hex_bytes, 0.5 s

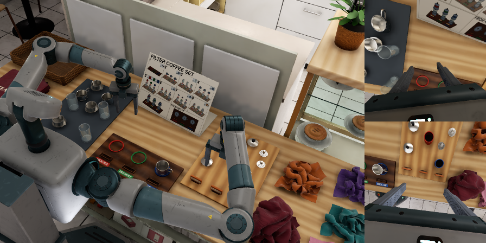R 202 1145 809, 0 100 0, 89 0 -46, 128. L -228 1235 1212, 1 100 0, 99 -1 -12, 78. Base. Camera 1381, 3 73 68, 100 -3 0

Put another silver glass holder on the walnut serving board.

800800800800800800000C2F41A8C97FE7FC98A632800800800
